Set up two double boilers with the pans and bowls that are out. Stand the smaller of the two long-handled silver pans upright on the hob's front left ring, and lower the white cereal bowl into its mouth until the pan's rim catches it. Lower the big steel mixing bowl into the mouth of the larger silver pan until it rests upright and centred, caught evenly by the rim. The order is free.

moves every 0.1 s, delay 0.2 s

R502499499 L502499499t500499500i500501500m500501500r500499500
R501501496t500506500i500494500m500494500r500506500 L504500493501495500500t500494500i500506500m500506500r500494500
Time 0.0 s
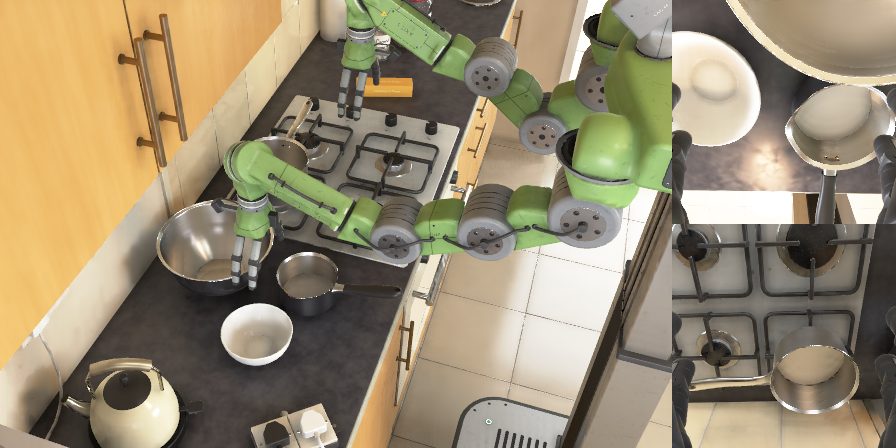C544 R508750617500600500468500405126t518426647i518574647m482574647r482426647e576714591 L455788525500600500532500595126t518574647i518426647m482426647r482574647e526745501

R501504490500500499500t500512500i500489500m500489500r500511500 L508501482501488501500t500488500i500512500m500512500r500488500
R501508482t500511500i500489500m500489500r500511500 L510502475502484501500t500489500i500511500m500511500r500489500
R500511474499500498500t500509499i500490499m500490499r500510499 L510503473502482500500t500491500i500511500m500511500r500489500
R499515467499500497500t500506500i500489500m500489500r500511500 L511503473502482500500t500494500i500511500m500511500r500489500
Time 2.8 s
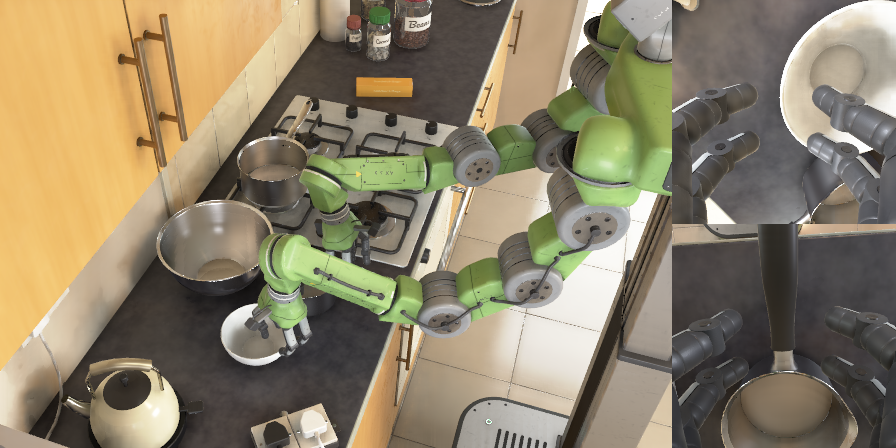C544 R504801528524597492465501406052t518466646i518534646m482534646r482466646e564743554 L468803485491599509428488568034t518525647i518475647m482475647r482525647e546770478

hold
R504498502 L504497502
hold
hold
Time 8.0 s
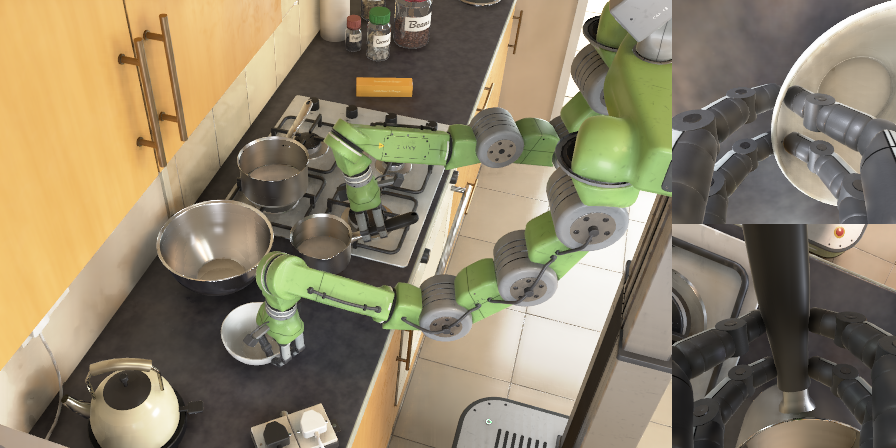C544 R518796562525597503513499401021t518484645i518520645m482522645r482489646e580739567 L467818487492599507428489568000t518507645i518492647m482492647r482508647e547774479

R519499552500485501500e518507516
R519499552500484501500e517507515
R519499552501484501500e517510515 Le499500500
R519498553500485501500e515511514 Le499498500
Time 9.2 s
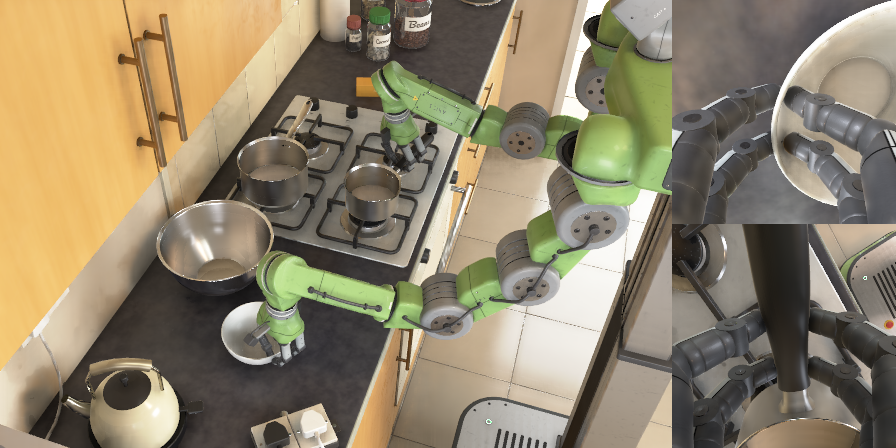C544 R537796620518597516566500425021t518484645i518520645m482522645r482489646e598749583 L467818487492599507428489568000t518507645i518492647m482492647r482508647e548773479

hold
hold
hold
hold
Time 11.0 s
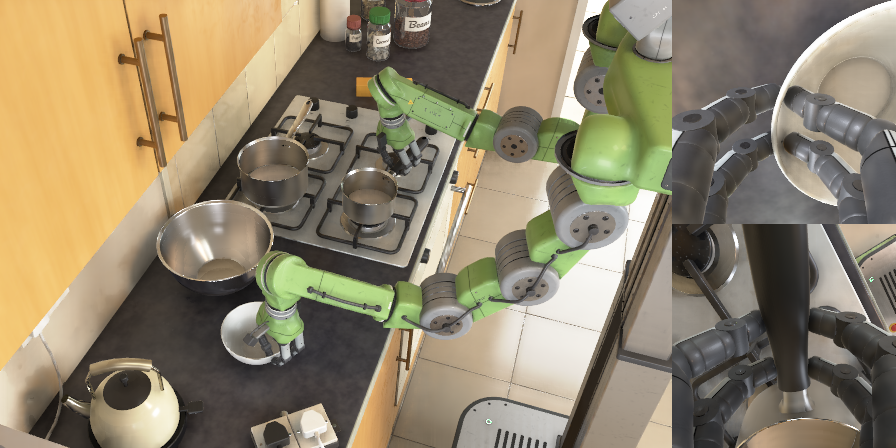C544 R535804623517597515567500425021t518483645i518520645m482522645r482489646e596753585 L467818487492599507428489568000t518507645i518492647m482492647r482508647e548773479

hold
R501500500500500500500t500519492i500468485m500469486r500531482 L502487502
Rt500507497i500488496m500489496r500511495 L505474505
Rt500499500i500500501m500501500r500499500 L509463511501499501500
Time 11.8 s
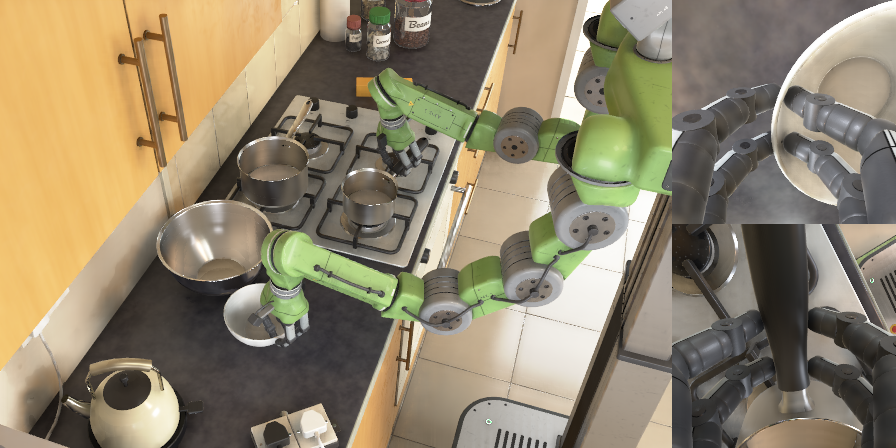C544 R535804623517597516567500425025t518481645i518522646m482524646r482486646e596753585 L471802493491599507426488567000t518507645i518492647m482492647r482508646e548769482

R502497500t500486501i500511501m500512501r500481500 L526462530501495499500
R504488501t500482501i500516501m500516501r500477500 L527468534500494499500
R507477504500500501500t500481501i500518500m500519501r500477500 L526475540500493499500
R512467508498501503500t500482501i500519500m500519500r500479500 L526485544501493499500
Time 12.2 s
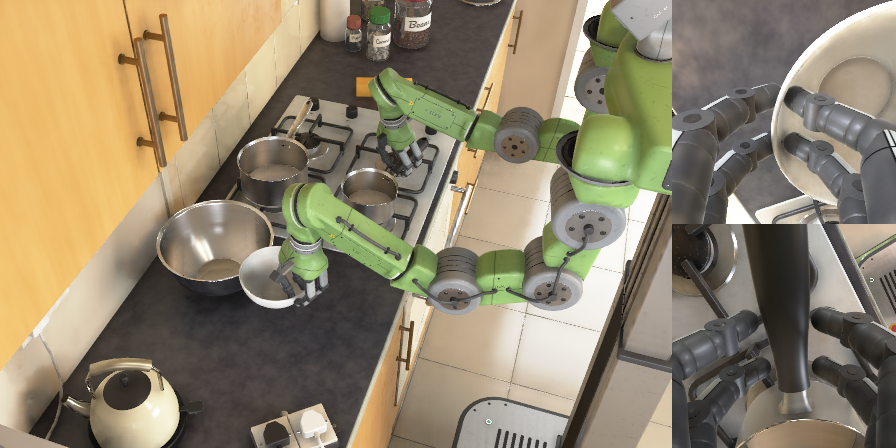C544 R535803623517597515567500425043t518471646i518530647m482532646r482475647e596752585 L481786505491599506421489561000t518507645i518492647m482492647r482508646e555757488

R516463511496501505500t500482500i500519500m500519500r500481500e509490505 L526494546501493500500e513492516
R520472513493502509500t500483500i500519500m500518500r500481500e514501507 L526498547500493500500e512493516
R522484514491504512500t500483500i500518500m500518500r500482500e518508508 L525498548501493500500e510492517
R522490514490504514500t500482499i500518499m500515499r500482499e519511508 L525498548501493500500e509491517
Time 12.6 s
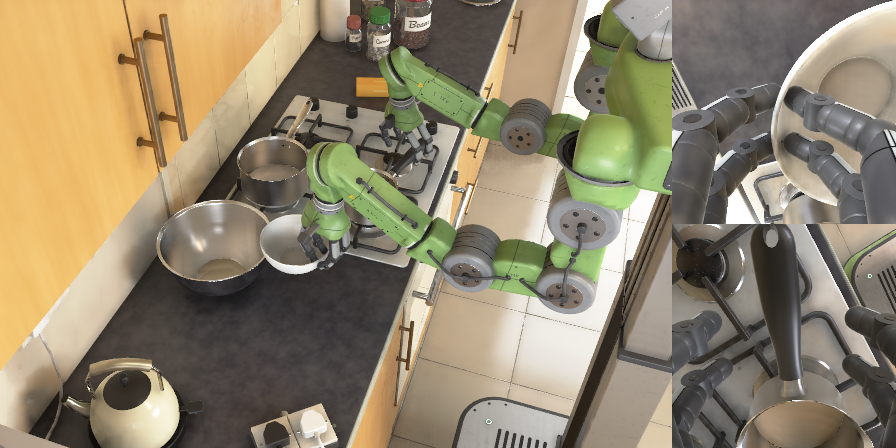C544 R540789626511599511566501425090t518447647i518553647m482556647r482449647e601748586 L491781525491599505415490552000t518507645i518492647m482492647r482508646e561752495

R522490514489504514500t500490500r500487499e518509508 L525498547501493500500e507491517
R522490514489504514500t500493500e517507508 L526498545501493500500e508491517
R521491514490504514500i500501500m500501500r500497500e516506507 L527499544501493500500e508493518
R522491514490504514500t500499500 L528499544501493500500e506496520
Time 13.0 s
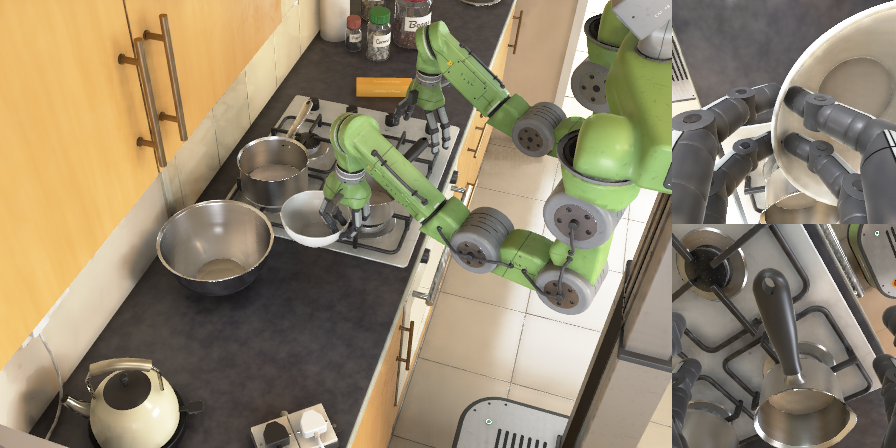C544 R549785633490599495561502421126t518428647i518574646m482573646r482428646e610753589 L502781546492600504410491542000t518507645i518492647m482492647r482508646e565748502

R522491513490504514500 L528498544501493500500
R521490513490503515500 L528498544501493500500
R521491513489503515500 L528498544501493500500
R521492513489504514500 L528498544501493500500
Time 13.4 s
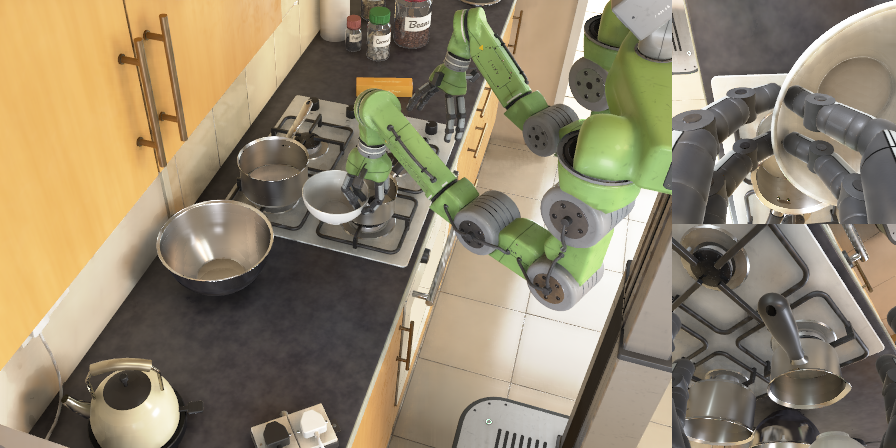C544 R557781639468593482555503417126t518426647i518574646m482574646r482426646e616755592 L513781566492600503406492532000t518507645i518492647m482492647r482508646e567746512

R520491512491504513500 L527498543501493500500
R517492509493503511500 L526498540501493500500
R512494506494502508500 L523498535501494501500
R507496502497501504500 L518498527501496501500
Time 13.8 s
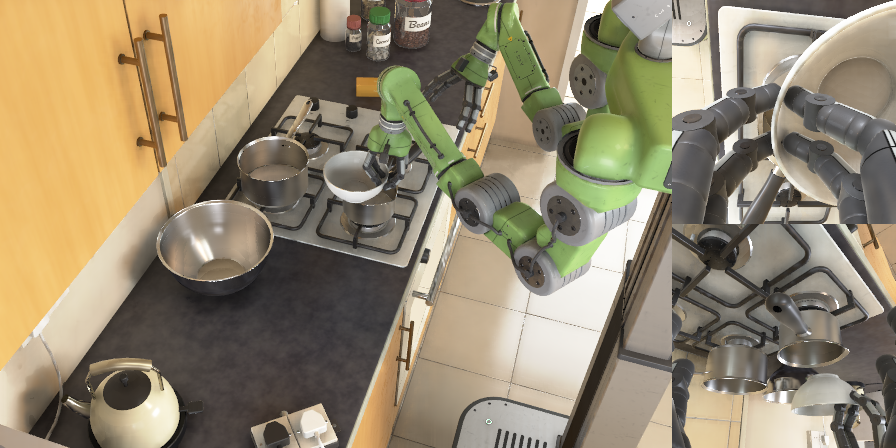C544 R565777645449581471550501414126t518426647i518574646m482574646r482426646e621754595 L525782586493600501403493522000t518507645i518492647m482492647r482508646e569745525

L512498518502497500500
R501499497500500500500 L506498508
hold
L501497498501500501500
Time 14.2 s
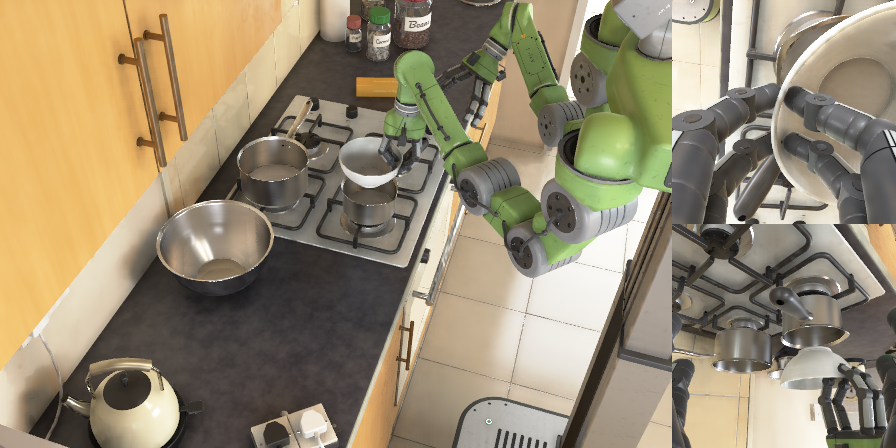C544 R567776646444576468549500413126t518426647i518574646m482574646r482426646e622753595 L532782597493600501402493516000t518507645i518492647m482492647r482507646e570744531

hold
hold
hold
L500499498
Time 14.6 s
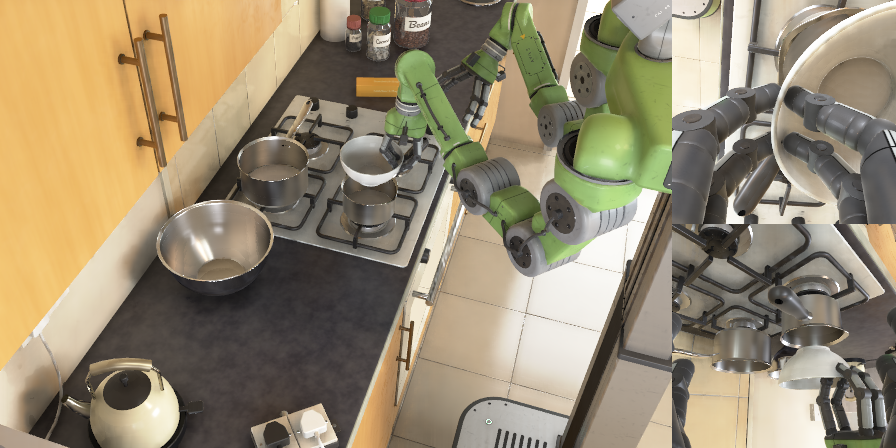C544 R567776646444576468549500413126t518426647i518574646m482574646r482426646e622753595 L532781597493600502402493516000t518507645i518492647m482492647r482508646e570744531

R500500498 L500500496
L500500496500500502500
hold
hold
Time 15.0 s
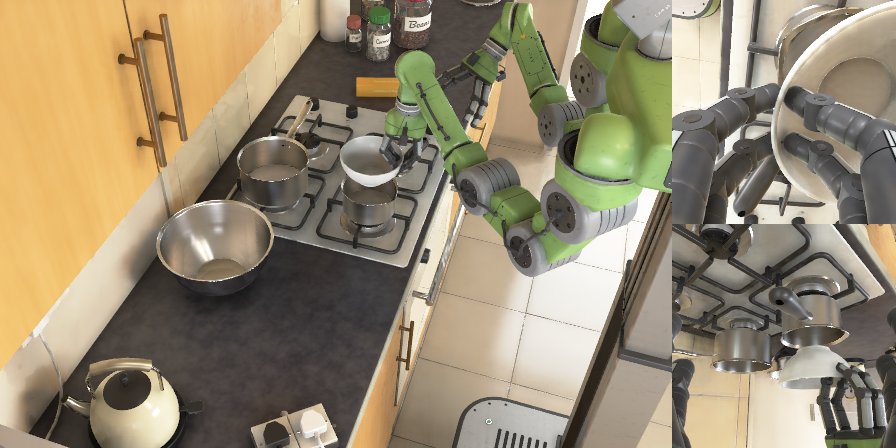C544 R567776646444576468549500413126t518426647i518574646m482574646r482426646e622753595 L532782597493600502402493516000t518507645i518492647m482492647r482508646e570745531

hold
L500509499500500499500
L499520499
L499523498500500499500
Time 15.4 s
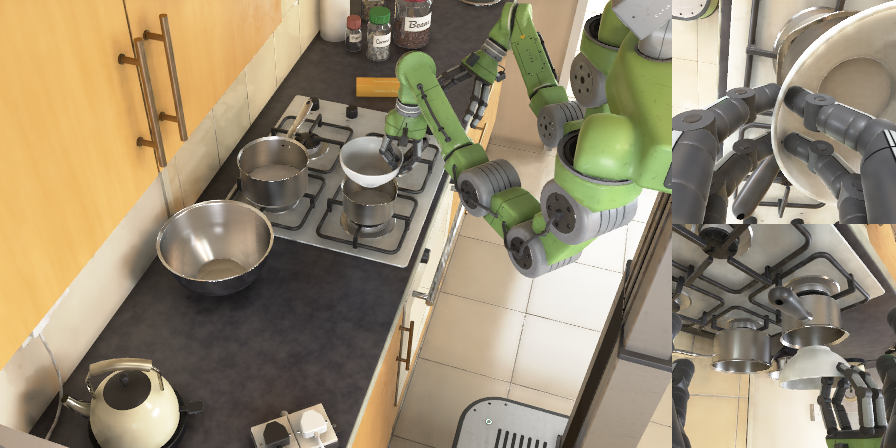C544 R567776646444576468549500413126t518426647i518574646m482574646r482426646e622753595 L532782597492600502402492516000t518507645i518492647m482492647r482507646e570746531

L500519498
L501516498
L501513498
L501509498
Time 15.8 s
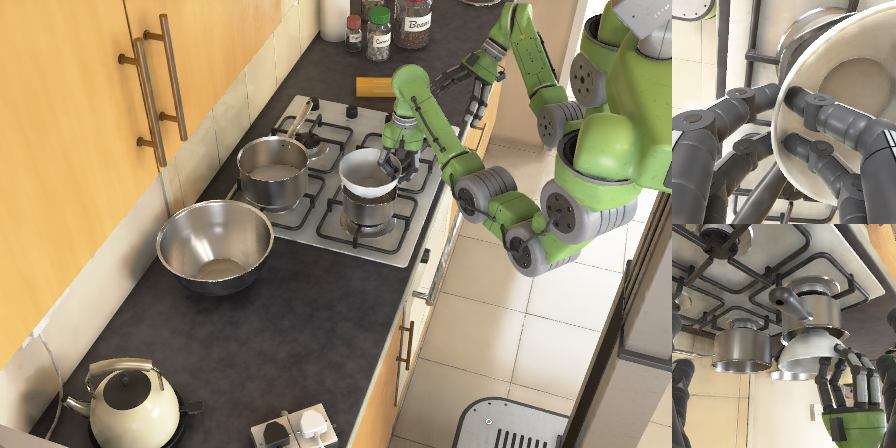C544 R567776646444577468549500413126t518426647i518574646m482574646r482426646e622753595 L531793597495600501401495516000t518507645i518492647m482492647r482507646e570751530

L501506499
hold
hold
hold
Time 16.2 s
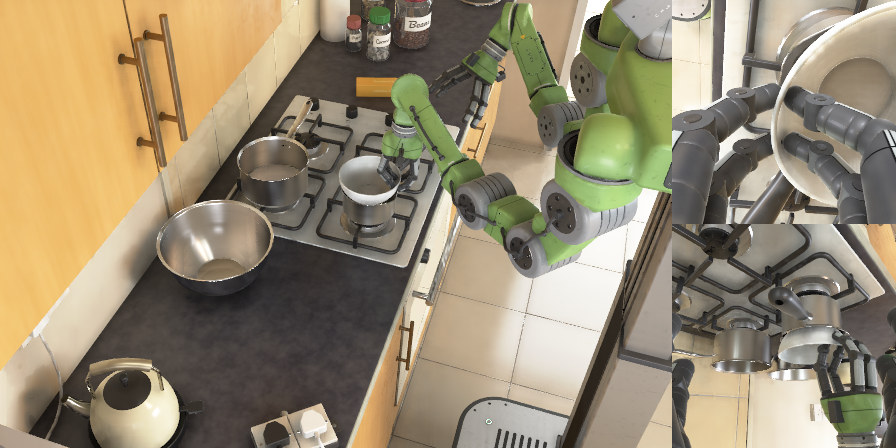C544 R567776646444576468549500413126t518426647i518574646m482574646r482426646e622753595 L531797597495600501401495516000t518507645i518492647m482492647r482507646e570753530

L501499498500500500500t501473483m500540470r500461471
Lt501483489i500529480m500529480r500472481
Lt501503498i500503494m500504494r500498495
Lt500518501i500484499m500484499r500517500
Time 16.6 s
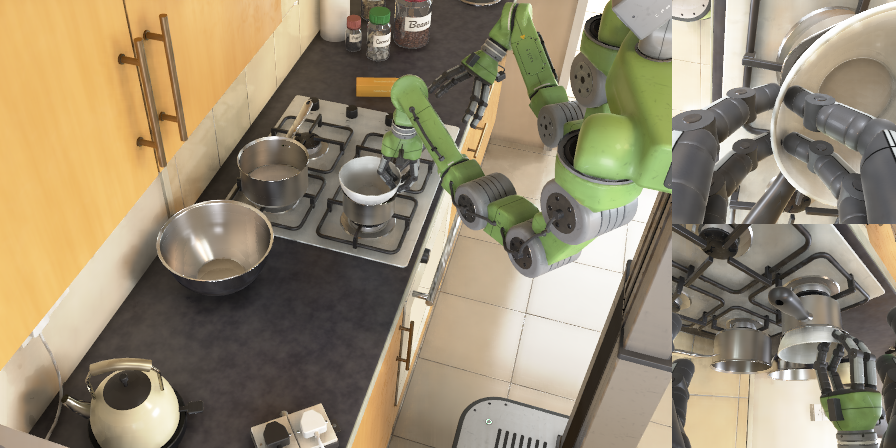C544 R567776646444576468549500413126t518426647i518574646m482574646r482426646e622753595 L531797597495600501401495516000t518507645i518492647m482491647r482507646e570753530

Lt500521502i500480500m500480500r500521501
Li500480502m500479501r500520502
Lt500506501i500491501m500491501r500509501
Lt501500500i500498500m500499500r500502500
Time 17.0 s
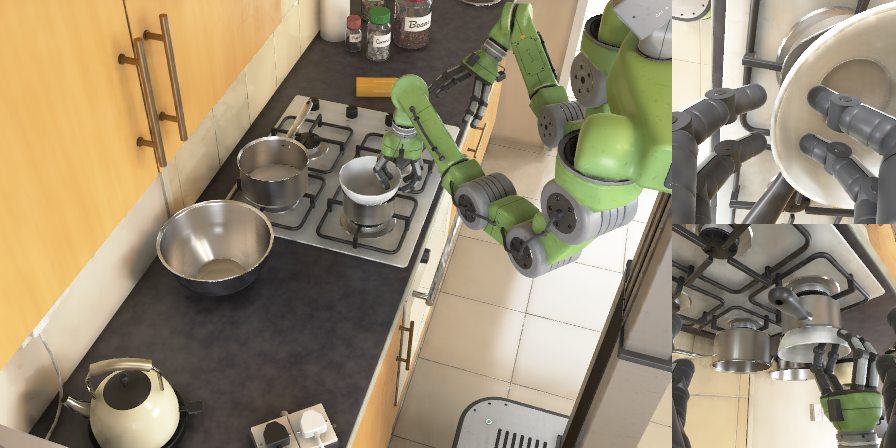C544 R567776646444576468549500413126t518426647i518574646m482574646r482426646e622753595 L531797597495600501401495516036t518527646i518475646m482474646r482525646e570753530

L500498498t500499500i500501500
L501488498m500502500r500499500
L501476497
L497465493500501501500
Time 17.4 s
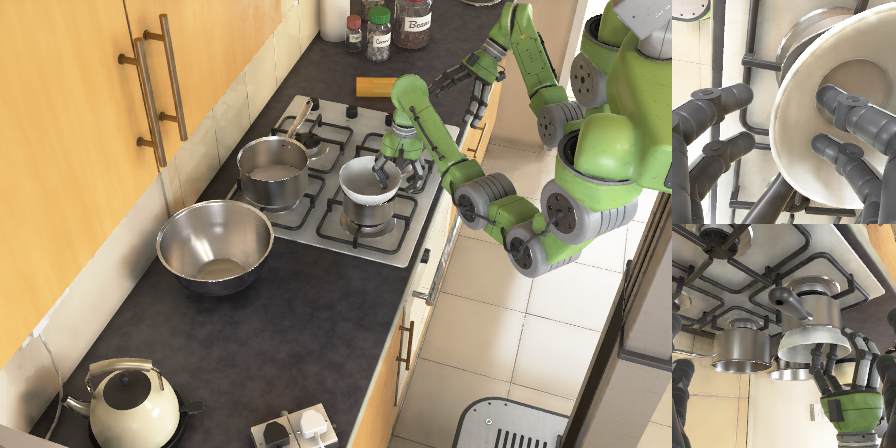C544 R567776646444577468549500413126t518426647i518574646m482574646r482426646e622753595 L531795597495600501401495516038t518527647i518473646m482473646r482528646e570752530

L490462487501502503500
L478475477502503505500
L467492468502504507500
L461501463502504508500
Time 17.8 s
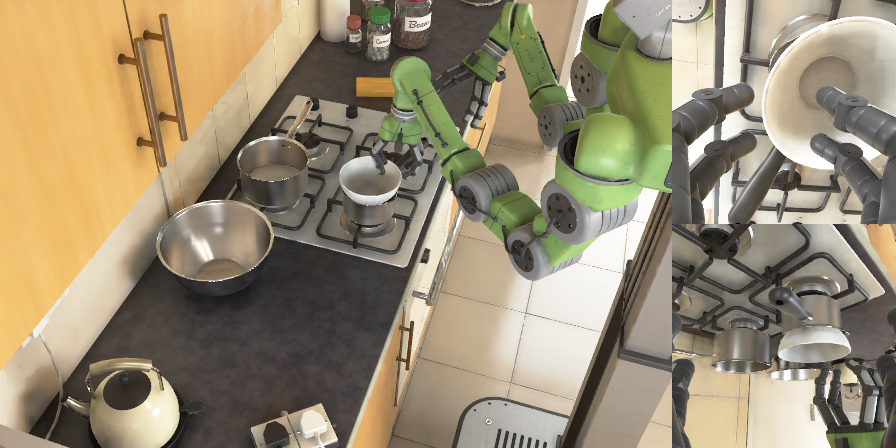C544 R567776646444576468549500413126t518426647i518574646m482574646r482426646e622753595 L526782592490599503402490518038t518527647i518473646m482473646r482527646e569747527

L460502463502505509500
L460502463502505510500
L461503463502505509500
L461502464503505509500e496512477
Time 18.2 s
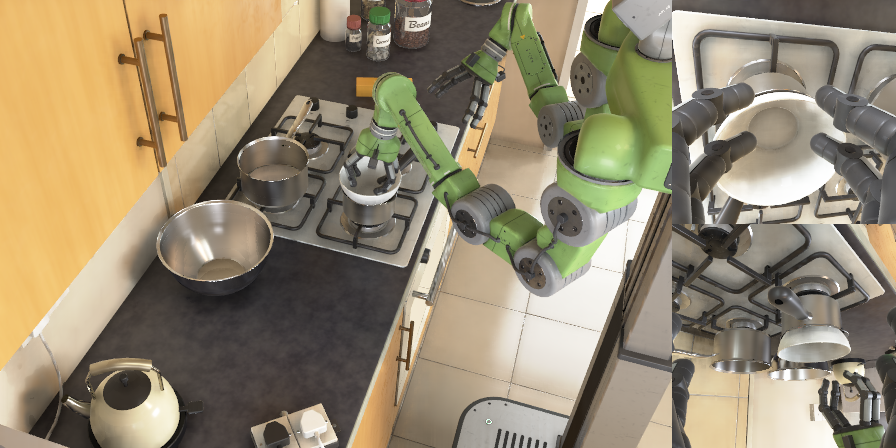C544 R567776646444576468549500413126t518426647i518574646m482574646r482426646e622753595 L508782576478597508406477525038t518527647i518473646m482473646r482527646e566753516

L461502464503504509500
L461502463503504510500
L461503463502505510500
L461503463502505509500
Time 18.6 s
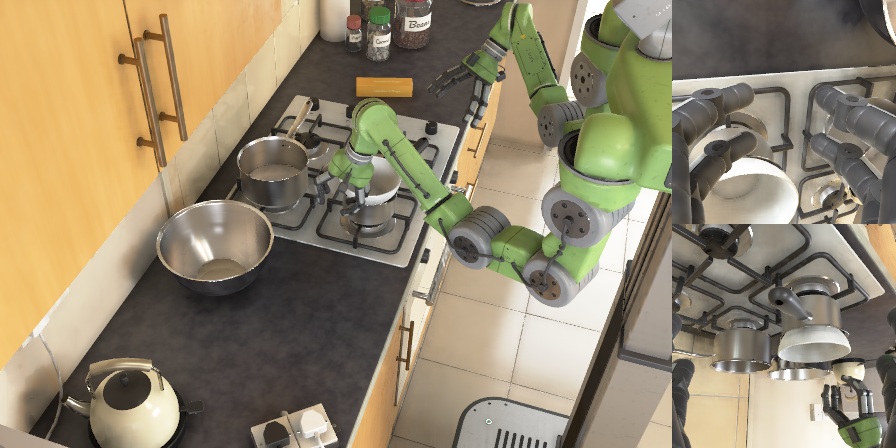C544 R567776646444576468549500413126t518426647i518574646m482574646r482426646e622753595 L491784561466593514412464530038t518527647i518473646m482473646r482527646e564759506

L461502463503504509500
L461503463503504509500
L461504465503505509500
L465509470503504509500
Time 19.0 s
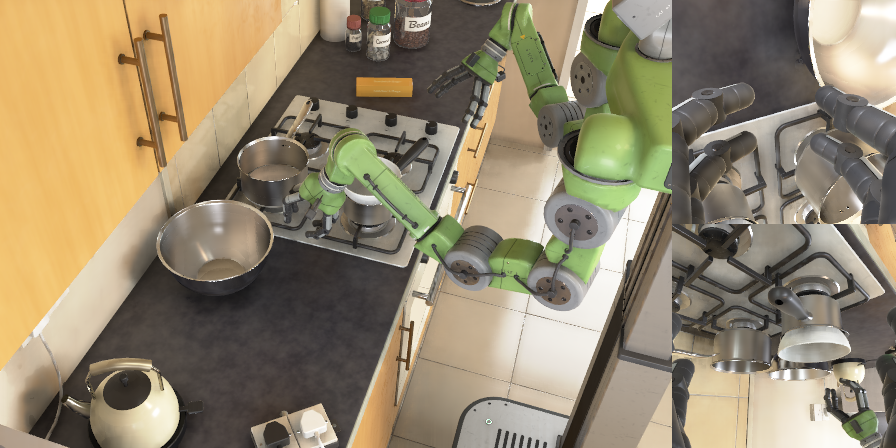C544 R567776646444576468549500413126t518426647i518574646m482574646r482426646e622753595 L473785545456588520420452534038t518527647i518473646m482473646r482527646e561763498

L470516478502503507500
L480519489
R501499499 L490518498
L497511502
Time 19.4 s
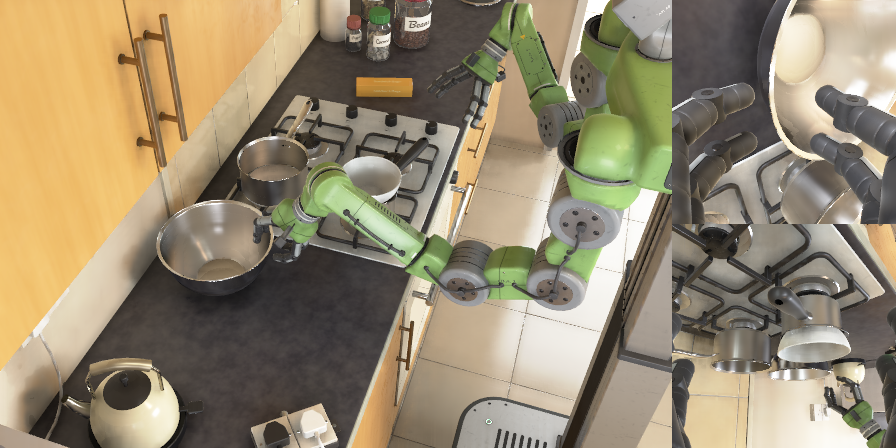C544 R567776646444577468549500413126t518426647i518574646m482574646r482426646e622753595 L459791536450583525426444537038t518527647i518473646m482473646r482527646e558766493

hold
L502500500
hold
hold
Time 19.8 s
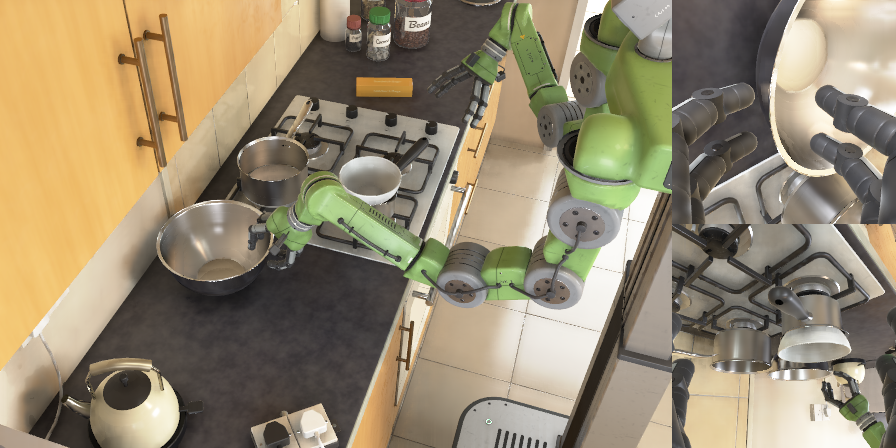C544 R567776646444576468549500413126t518426647i518574646m482574646r482426646e622753595 L458794537449583525426444537038t518527647i518473646m482473646r482527646e558767493

hold
L497510501501500501500t500495500i500504500m500504500r500496500
L493521504
L493523504t500495500i500504500m500504500r500496500
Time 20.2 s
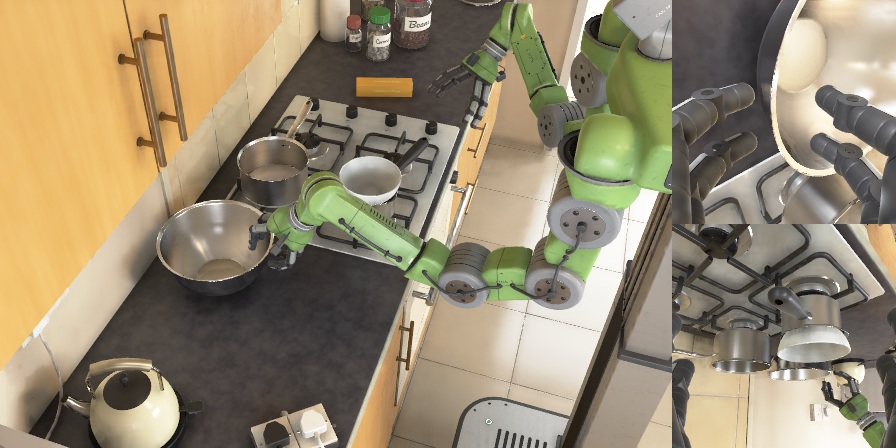C544 R567776646444576468549500413126t518426647i518574646m482574646r482426646e622753595 L458796537449582525426443537036t518526647i518474646m482474646r482526646e558768493

L494519503t500495500i500504500m500504500r500496500
L495517502t500495500i500504500m500504500r500496500
L496513501t500495500i500504500m500504500r500496500
L498510501t500495500i500504500m500504500r500496500
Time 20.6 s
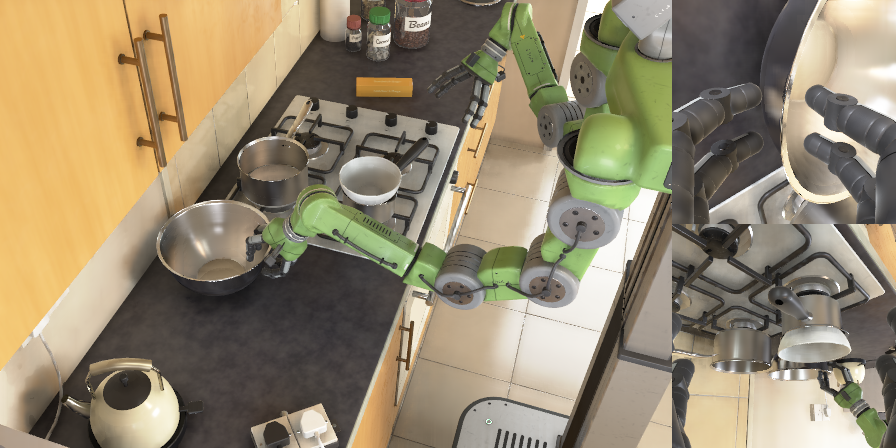C544 R567776646444577468549500413126t518426647i518574646m482574646r482426646e622753595 L454805539449582525426443536024t518519647i518479646m482479646r482521646e557769494

L499508500t500495500i500499500m500499500r500496500
Lt500495500r500496500
L500500499t500495500r500496500
Lt500495500r500496500
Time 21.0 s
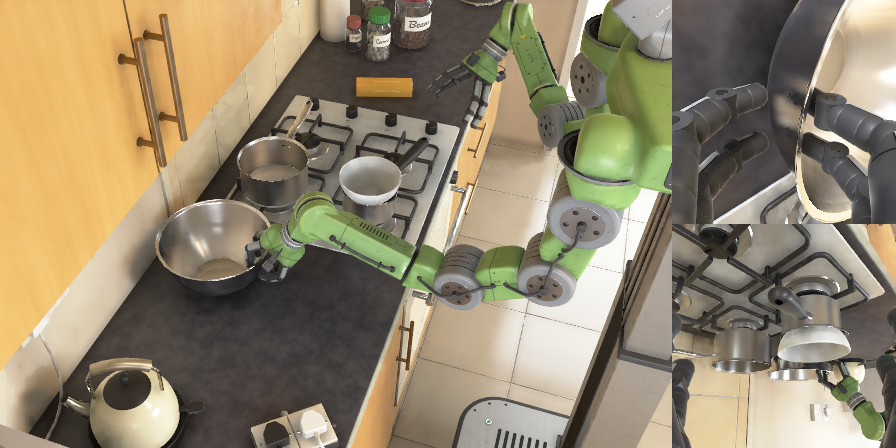C544 R567776646444577468549500413126t518426647i518574646m482574646r482426646e622753595 L454809539449582525427443536016t518513647i518480646m482480646r482517646e556769494

Lt500495500r500496500
Lt500500499r500496500
Lt500501499r500496500
Lr500496500
Lr500495500
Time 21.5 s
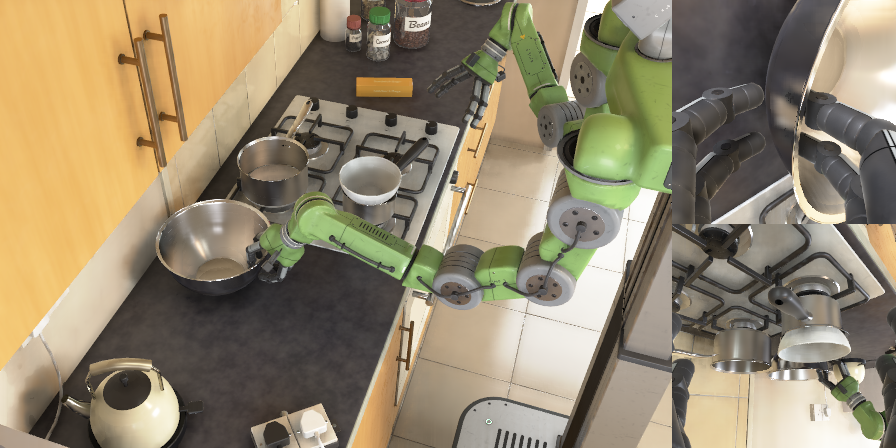C544 R567776646444577468549500413126t518426647i518574646m482574646r482426646e622753595 L453809540449582526427443536015t518510647i518479646m482479646r482511646e556769494

Lt500494497i500509497m500509497r500492496
Lt500482491i500525489m500525489r500476486
Lt500474484i500537479m500537479r500465474
Lt500478486i500533480m500534480r500468476
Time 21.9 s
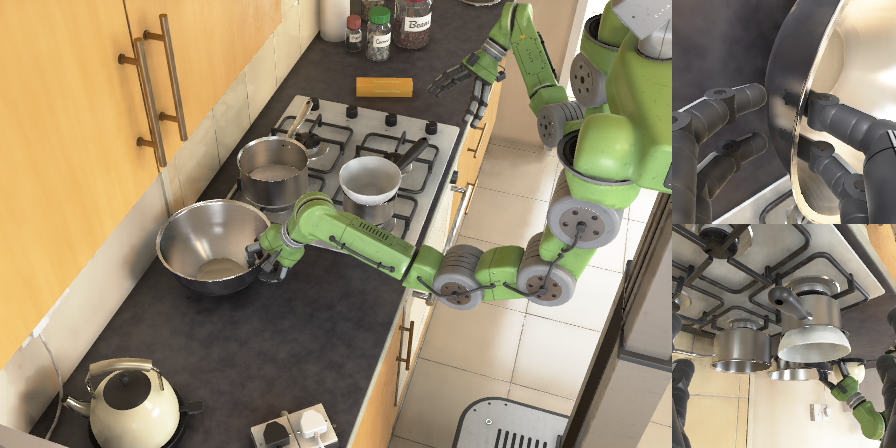C544 R567776646444577468549500413126t518426647i518574646m482574646r482426646e622753595 L453809540449582526427443536001t518504643i518487644m482487644r482503643e556769494

Lm500533480
hold
hold
hold
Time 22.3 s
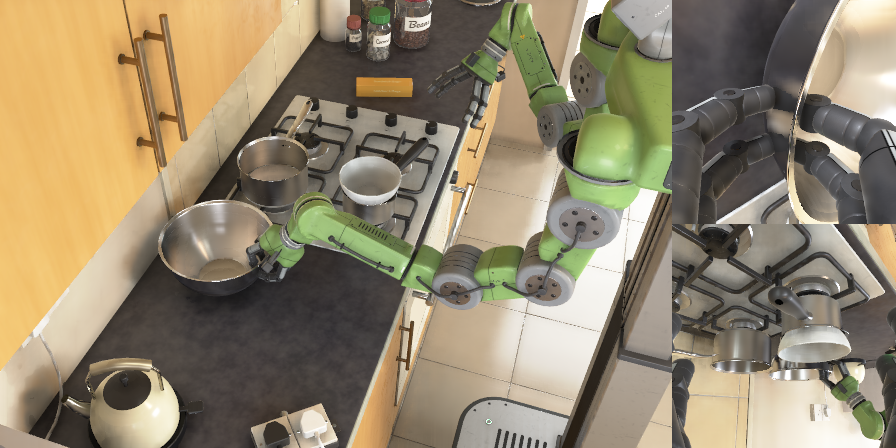C544 R567776646444577468549500413126t518426647i518574646m482574646r482426646e622753595 L453809540449583525426444537000t518503643i518488643m482488643r482503643e556769495

L501496499
hold
hold
hold
L502489500
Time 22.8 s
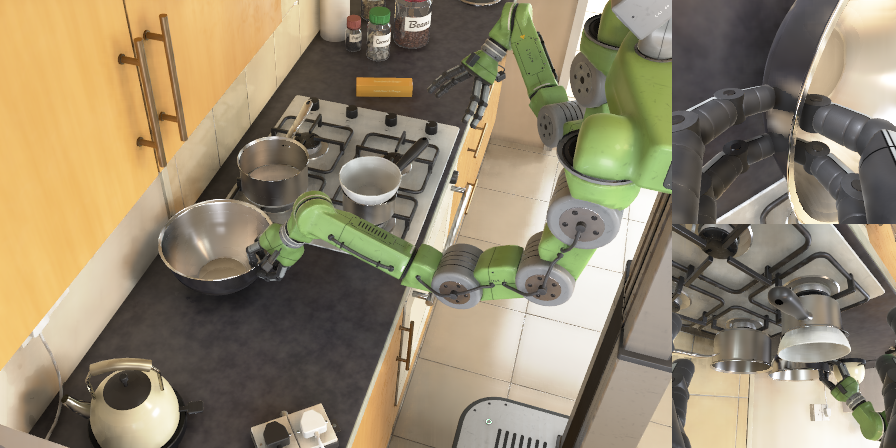C544 R567776646444577468549500413126t518426647i518574646m482574646r482426646e622753595 L453809540449583525426444537000t518503643i518488643m482488643r482503643e556769495

L502478501
L503467503
L504459505501501501500
L506455510501502501500
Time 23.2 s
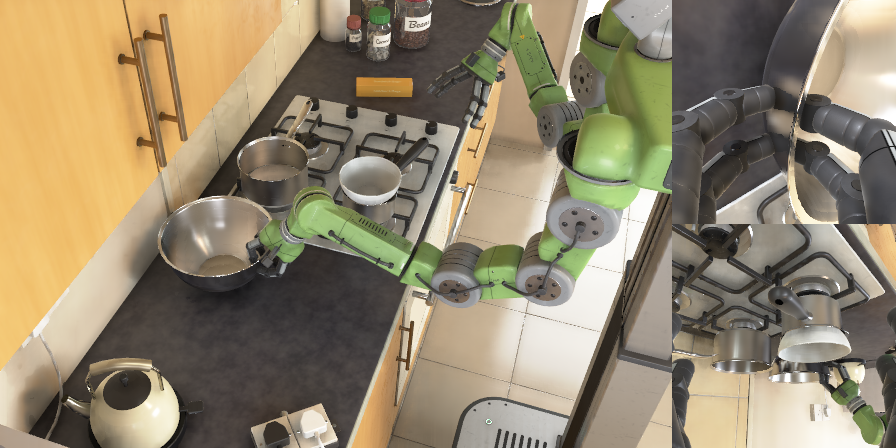C544 R567776646444577468549500413126t518426647i518574646m482574646r482426646e622753595 L454803540449583525426444537000t518503643i518488643m482488643r482503643e555767495

L508454516501502501500
L511456522501503501500
L512457525501504502500
L513459528500505502500
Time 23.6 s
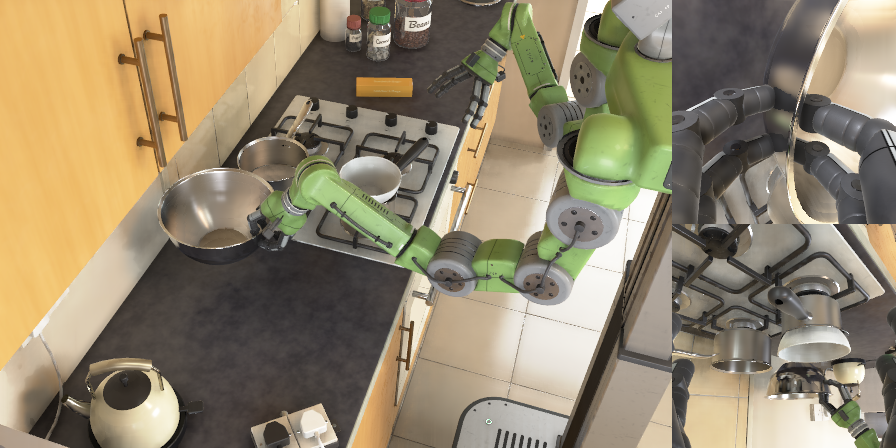C544 R567776646444577468549500413126t518426647i518574646m482574646r482426646e622753595 L456784546450582527427443538000t518503643i518488643m482488643r482503643e553761499

L513462529500505501500
L515471534501505501500
L517481539502506501500
L519491543502506502500
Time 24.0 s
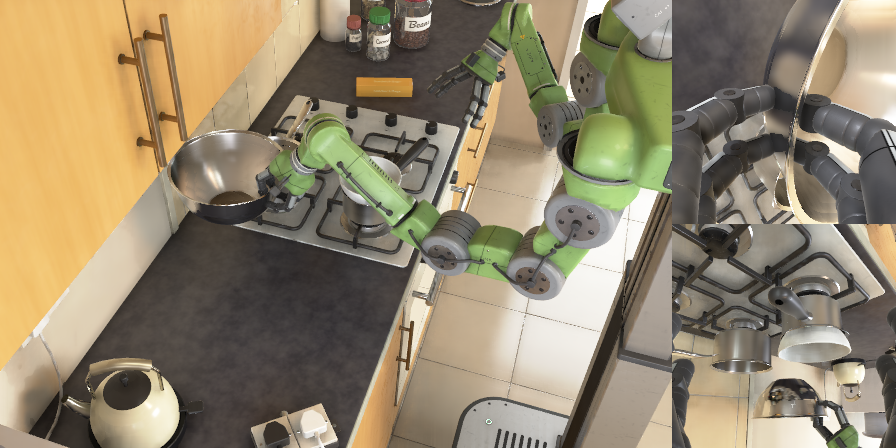C544 R567776646444577468549500413126t518426647i518574646m482574646r482426646e622753595 L461768559451582530430443543000t518503643i518488643m482488643r482503643e551753506

L519497544501506502500
L519499544501507502500
L519499543502507502500
L518499539502506502500
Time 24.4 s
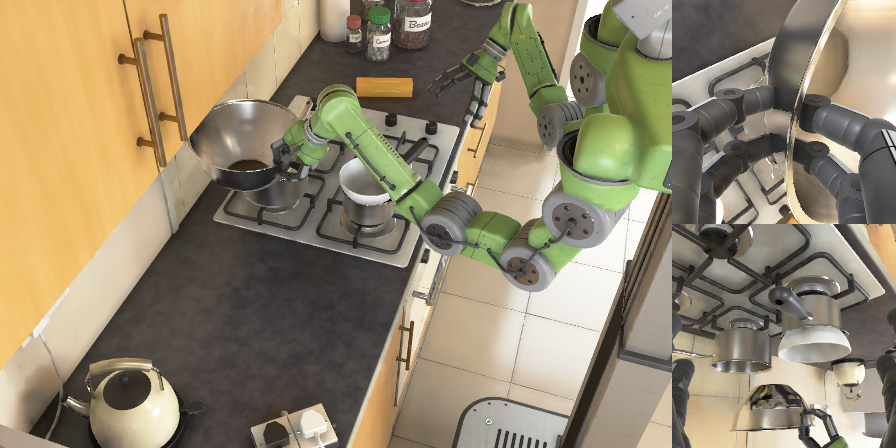C544 R567776646444577468549500413126t518426647i518574646m482574646r482426646e622753595 L469766579454582534435442549000t518503643i518488643m482488643r482503643e552750515

L516499534502505502500
L512498525502504501500
L509498517501503501500
L505498508r500469478
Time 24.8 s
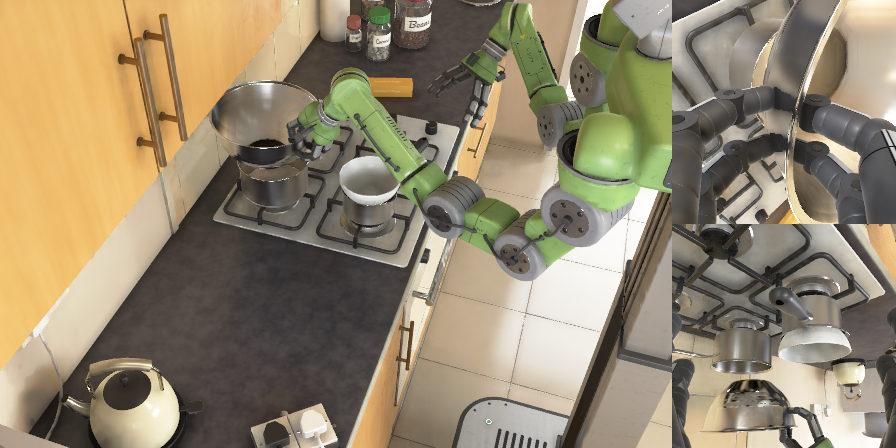C544 R567776646444577468549500413126t518426647i518574646m482574646r482426646e622753595 L476766596456581539440441554000t518503643i518488643m482488643r482503643e553747522

hold
hold
hold
L501498498502500502500
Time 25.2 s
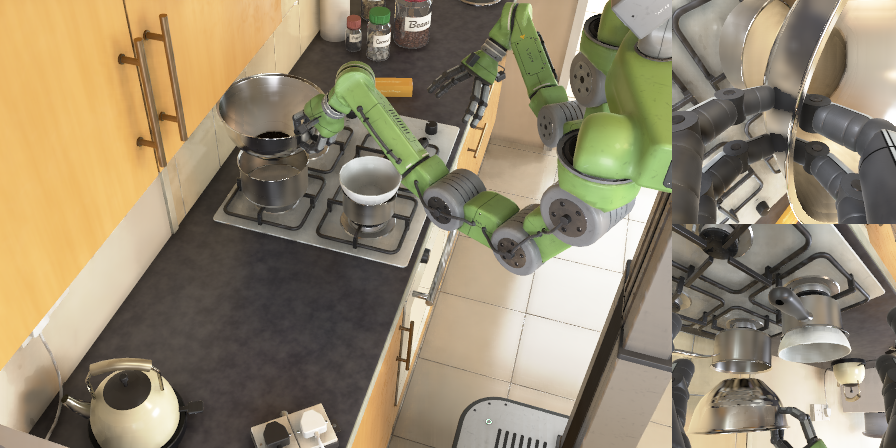C544 R567776646444577468549500413126t518426647i518574646m482574646r482426646e622753595 L477766600457581539441441555000t518503643i518488643m482488643r482503643e553747524

L501500499
L498510500501500500500
L496520501501500498500
L496523501
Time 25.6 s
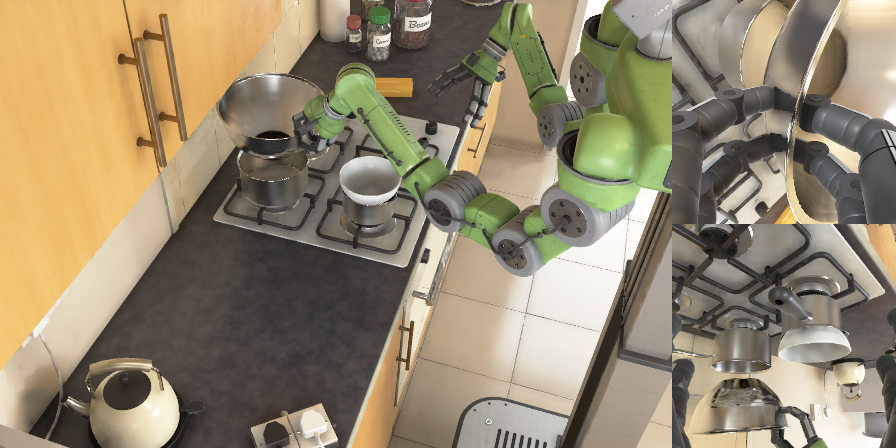C544 R567776646444576468549500413126t518426647i518574646m482574646r482426646e622753595 L477767600456580540441441555000t518503643i518488643m482488643r482503643e553748523

L498522500501500500500
L500517498
L501514498
L502509498
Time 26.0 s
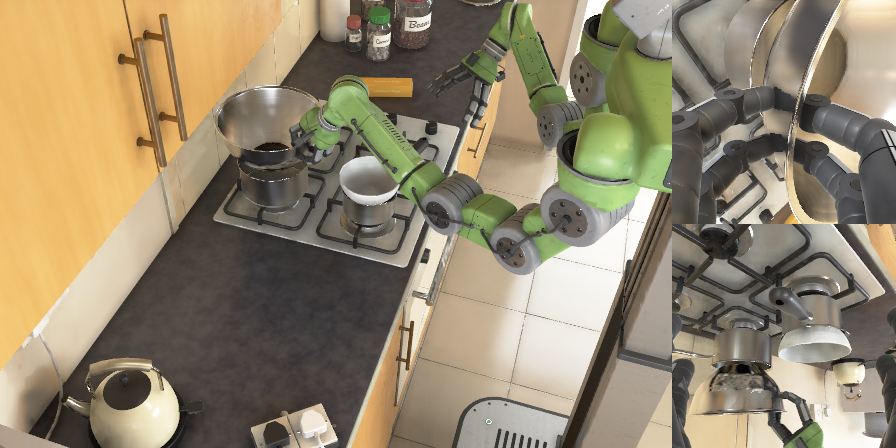C544 R567776646444577468549500413126t518426647i518574646m482574646r482426646e622753595 L475778601459582540439443555000t518503643i518488643m482488643r482503643e553750523

L502506498
hold
hold
hold
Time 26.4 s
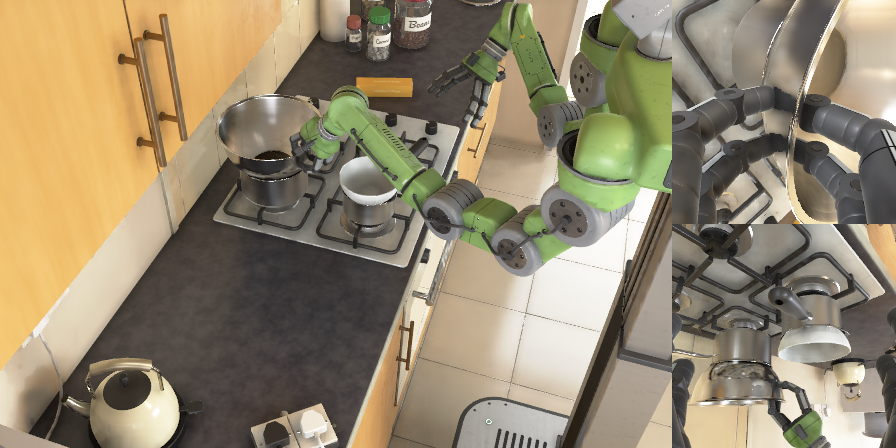C544 R567776646444576468549500413126t518426647i518574646m482574646r482426646e622753595 L475782601459582540439443555000t518503643i518488643m482488643r482503643e554752522

L501499498
L501499498500500500500t501484490i500526486m500526486r500476484
Lt500494497i500509496m500509496r500491496
Lt500501500i500499500m500499500r500501500
L501500499t500501500i500499500m500499500r500501500
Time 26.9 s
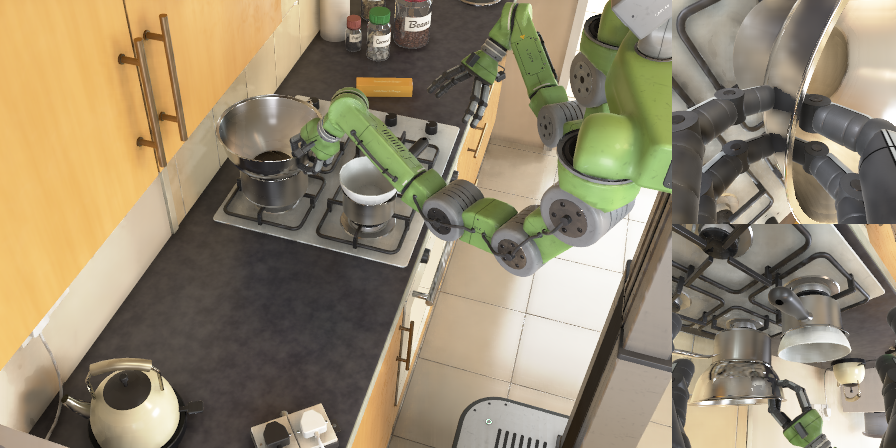C544 R567776646444576468549500413126t518426647i518574646m482574646r482426646e622753595 L475782601459582539439443555000t518503643i518488643m482488643r482503643e553752523

Lt500502500i500498500m500499500r500502500
Lt500502500i500498500m500499500r500502500
Lt500508501i500494501m500494501r500508501
Lt500517502i500485502m500485502r500518502
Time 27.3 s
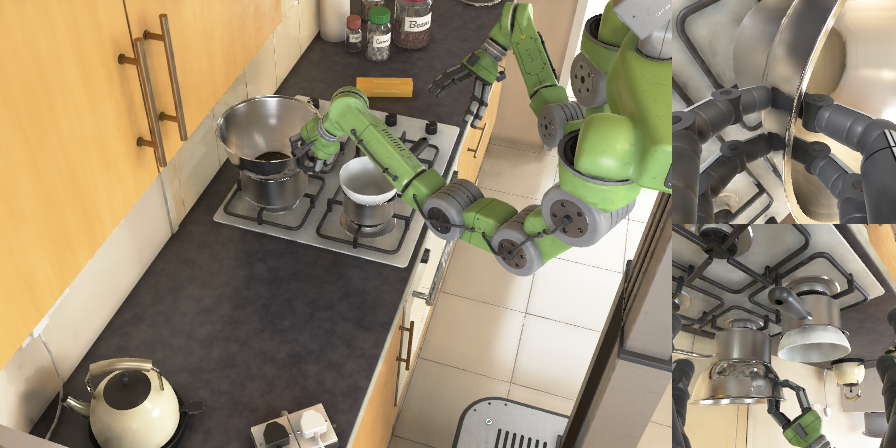C544 R567776646444576468549500413126t518426647i518574646m482574646r482426646e622753595 L475782601459582540439443555004t518505644i518485644m482485644r482505644e553752523

Lt500518502i500483502m500481502r500520502
L501499498t500513501i500489501m500489501
Lt500507501i500497501m500497501r500508501
Li500502501m500502501
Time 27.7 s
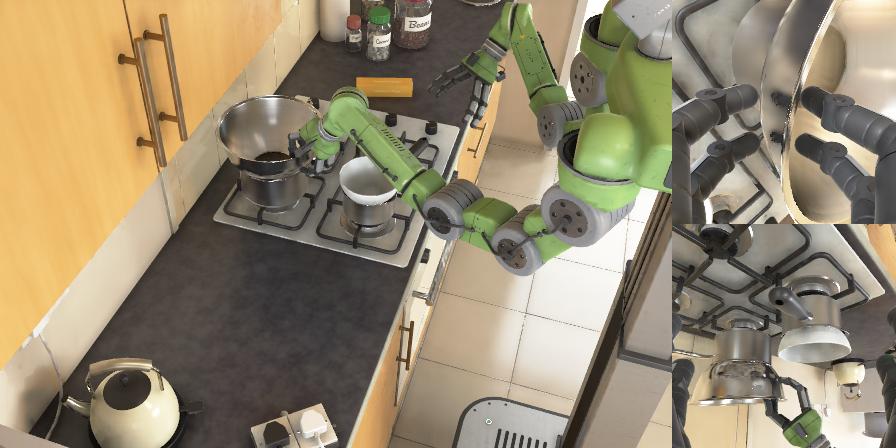C544 R567776646444576468549500413126t518426647i518574646m482574646r482426646e622753595 L475782601459582540439443555037t518523646i518470646m482470646r482522646e553752523

L501497498i500503500m500504500
L503489496i500503500m500503500r500501500
L506479493
L510469489r500501500
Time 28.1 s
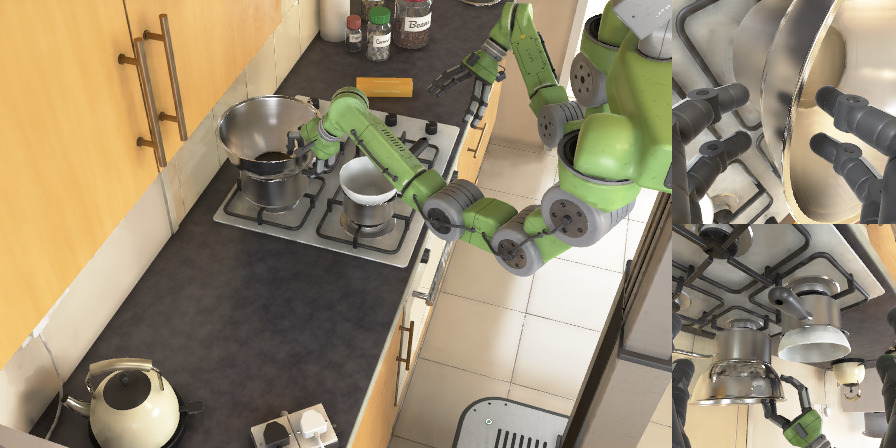C544 R567776646444576468549500413126t518426647i518574646m482574646r482426646e622753595 L475781601459582540439443555041t518527646i518471646m482471647r482527647e554752522

L513464483
L517471472
L520482462
L521489457
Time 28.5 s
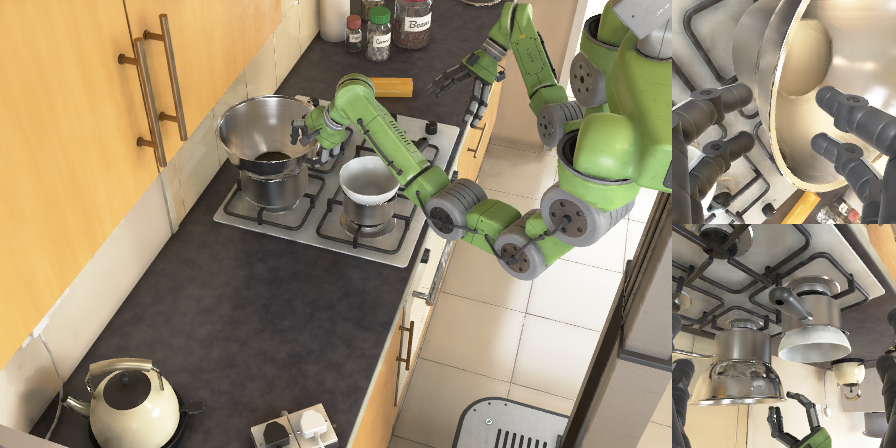C544 R567776646444576468549500413126t518426647i518574646m482574646r482426646e622753595 L480768595458581540440442555039t518528647i518472646m482472647r482528647e556751519

L519492458
L516495465
L512497475
L506499486
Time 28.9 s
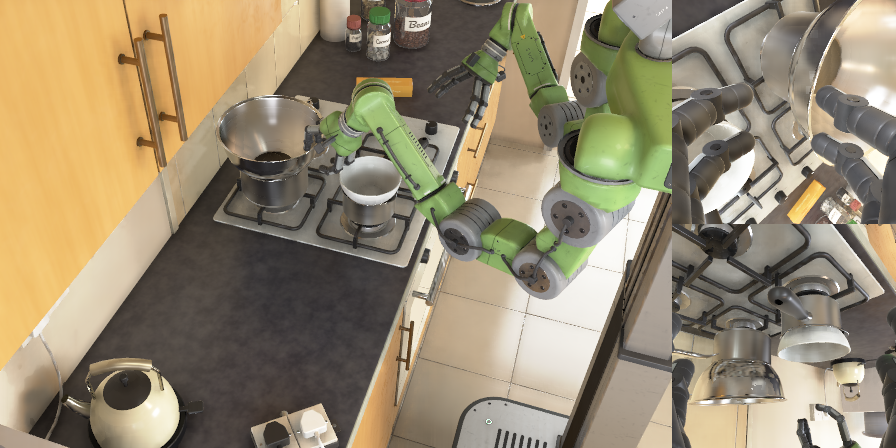C544 R567776646444576468549500413126t518426647i518574646m482574646r482426646e622753595 L489764578458581541440442555039t518528647i518472646m482472647r482528647e563757509

L502500495
hold
hold
L501499498
